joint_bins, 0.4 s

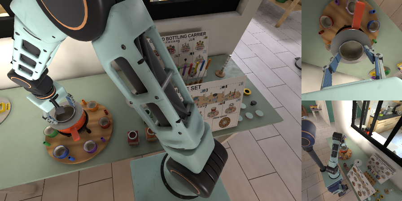R joints -38 31 17 104 -18 33 18, 383 427 204, 16 18 -97, -73 68 0, 89. Torso joints 406. Base. Camera -10 118 751, 55 -13 -83, -23 -97 0

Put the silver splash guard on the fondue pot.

128 128 128 127 128 129 127 191 128 128 128 128
